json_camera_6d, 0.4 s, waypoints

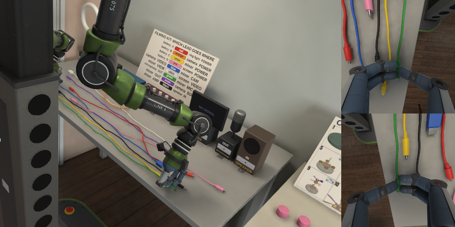R -5 239 1032, -18 84 51, 67 -27 69, 0, tips 0 -8 127, 12 9 131, -12 9 130. L -552 -106 1415, -18 85 50, -66 28 -70, 1, tips 0 8 128, 12 -10 132, -12 -9 131. Base. Camera 742, 18 -85 -50
{"right": {"position": [-0.005, 0.239, 1.032], "rotation": [-0.724, -0.460, 0.514, 0.667, -0.275, 0.693], "gripper": 0.000, "thumb": [0.000, -0.008, 0.127], "index": [0.012, 0.009, 0.131], "middle": [-0.012, 0.009, 0.130]}, "left": {"position": [-0.552, -0.106, 1.415], "rotation": [0.731, 0.453, -0.511, -0.660, 0.275, -0.699], "gripper": 0.001, "thumb": [0.000, 0.008, 0.128], "index": [0.012, -0.010, 0.132], "middle": [-0.012, -0.009, 0.131]}, "base": [0.000, 0.000, 0.000]}

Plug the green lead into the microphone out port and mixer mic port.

{"right": {"position": [-0.005, 0.239, 1.032], "rotation": [-0.730, -0.459, 0.507, 0.659, -0.273, 0.701], "gripper": 0.000, "thumb": [0.000, 0.003, 0.121], "index": [0.012, -0.004, 0.122], "middle": [-0.012, -0.004, 0.121]}, "left": {"position": [-0.552, -0.106, 1.415], "rotation": [0.723, 0.462, -0.513, -0.666, 0.272, -0.694], "gripper": 0.000, "thumb": [0.000, -0.001, 0.122], "index": [0.012, -0.001, 0.126], "middle": [-0.012, 0.000, 0.125]}, "base": [0.000, 0.000, 0.000]}
